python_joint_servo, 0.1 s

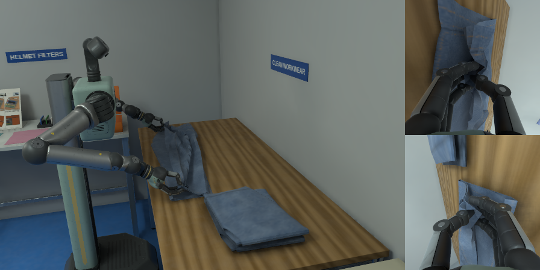R joints 104 136 -134 138 -13 -18 -122, 377 -444 844, 83 1 -56, -56 -9 -83, 0, tips 0 -5 142, 23 2 143, 0 13 147, -23 3 144. L joints 89 121 -130 138 4 -22 -118, 406 437 851, 83 -1 -55, 55 -13 83, 0, tips 0 3 142, 23 2 142, 0 -13 148, -23 -1 144. Torso joints 654. Base. Camera 193 -1875 1558, 19 93 -32, 98 -21 -5
right.servo_j([1.809, 2.370, -2.345, 2.416, -0.219, -0.312, -2.124])
right.gripper.move(0.000)
right.move_thumb(0.000, -0.005, 0.142)
right.move_index(0.023, 0.002, 0.143)
right.move_middle(0.000, 0.013, 0.147)
right.move_ring(-0.023, 0.003, 0.144)
left.servo_j([1.553, 2.103, -2.276, 2.408, 0.063, -0.385, -2.061])
left.gripper.move(0.000)
left.move_thumb(0.000, 0.003, 0.142)
left.move_index(0.023, 0.002, 0.142)
left.move_middle(0.000, -0.013, 0.148)
left.move_ring(-0.023, -0.001, 0.144)
torso.move(0.654)
base.move(0.000, 0.000, 0.000)

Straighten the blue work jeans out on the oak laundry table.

right.servo_j([1.762, 2.341, -2.314, 2.427, -0.212, -0.329, -2.085])
right.move_thumb(0.000, 0.010, 0.134)
right.move_index(0.023, -0.001, 0.142)
right.move_middle(0.000, -0.001, 0.142)
right.move_ring(-0.023, 0.000, 0.142)
left.servo_j([1.530, 2.130, -2.241, 2.423, 0.024, -0.379, -2.045])
left.move_thumb(0.000, -0.011, 0.134)
left.move_index(0.023, 0.004, 0.141)
left.move_middle(0.000, 0.004, 0.141)
left.move_ring(-0.023, 0.004, 0.142)
